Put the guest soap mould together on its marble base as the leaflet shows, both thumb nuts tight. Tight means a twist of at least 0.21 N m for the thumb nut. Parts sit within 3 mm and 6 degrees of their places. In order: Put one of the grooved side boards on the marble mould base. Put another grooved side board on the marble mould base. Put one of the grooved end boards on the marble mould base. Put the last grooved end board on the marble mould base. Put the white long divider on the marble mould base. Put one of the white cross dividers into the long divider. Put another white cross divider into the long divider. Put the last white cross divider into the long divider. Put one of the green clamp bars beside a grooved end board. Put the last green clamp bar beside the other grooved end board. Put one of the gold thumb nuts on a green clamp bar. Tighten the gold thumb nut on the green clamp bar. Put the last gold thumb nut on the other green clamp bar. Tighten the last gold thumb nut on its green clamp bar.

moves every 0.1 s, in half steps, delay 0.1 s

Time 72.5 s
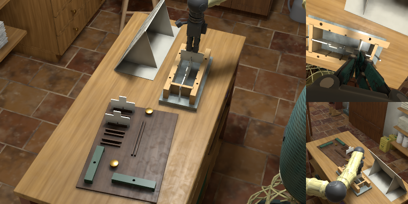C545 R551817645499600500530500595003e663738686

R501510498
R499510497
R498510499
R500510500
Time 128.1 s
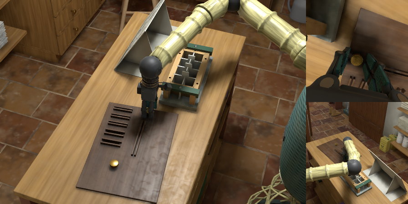C545 R505845579500600500479500402048e590762662

hold
hold
hold
hold
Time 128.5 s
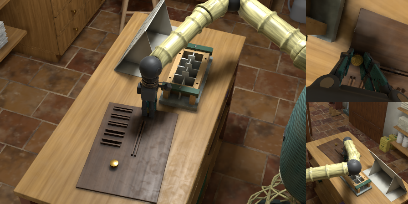C545 R505846579500600500479500402029e590762662

hold
R501478498
R501450498
R501416498
R503396499
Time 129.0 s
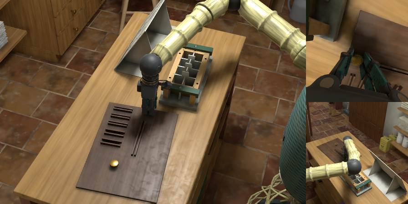C545 R505841579500600500479500402029e591760662

R512390507500498500500e524456506
R530396516500496500500
R562428533501494498500
R587458549501494498500
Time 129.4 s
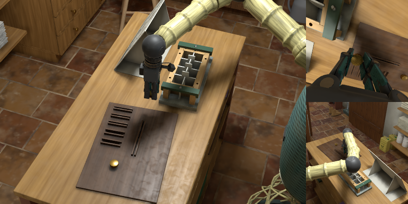C545 R509816582499600500481500402029e600748666

R599488556500492500500
R598504555499492497500
R581520544499494497500
R561530530501494498500
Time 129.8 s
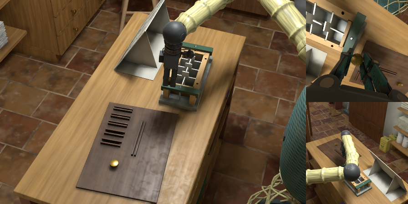C545 R530814594499600500486500401029e619750678

R536534517
R514528508
R504516502e502516505
Re499510502
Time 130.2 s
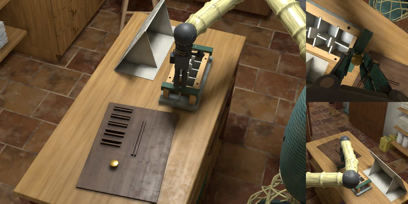C545 R536820597500600500488500401029e623753681

hold
hold
hold
hold
R500502500
